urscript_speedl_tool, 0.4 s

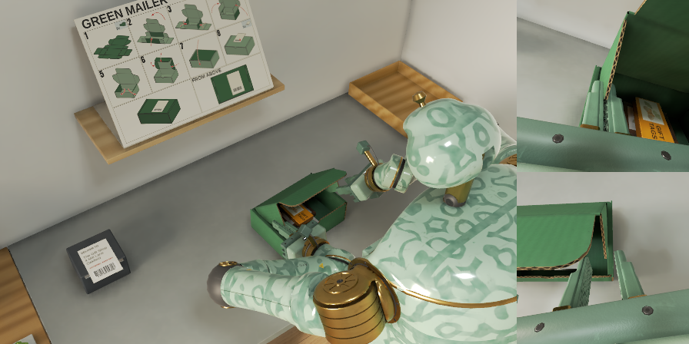R 209 1075 1035, -46 72 52, 67 -10 74, 29. L 32 1126 951, -64 15 76, 76 -6 65, 2. Base. Camera 1982, -1 70 71, 100 2 0

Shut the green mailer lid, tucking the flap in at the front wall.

speedl(in_tool([-0.004, 0.018, -0.116, 0.24, -0.79, -0.82]), a=5) # right
rq_move(176) # right
speedl(in_tool([0.000, 0.000, 0.000, 0.00, 0.00, 0.00]), a=5) # left
rq_move(255) # left
set_base([0.000, 0.000, 0.000])
